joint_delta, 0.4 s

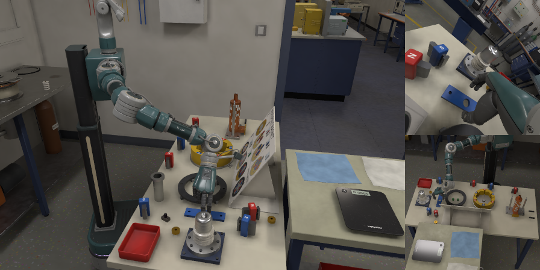R joints 88 75 -116 68 62 -77 114, 422 -665 854, -2 0 -100, -35 -94 1, 60, tips 15 9 124, 24 84 125, 6 84 125, -10 41 66, -21 39 60. Torso joints 696. Base. Camera 264 -1552 1601, 13 88 -46, 99 -15 0

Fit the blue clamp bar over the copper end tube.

R496499499497496505505499t500500500i500500500m500500500r500500500l500500500 B500500500
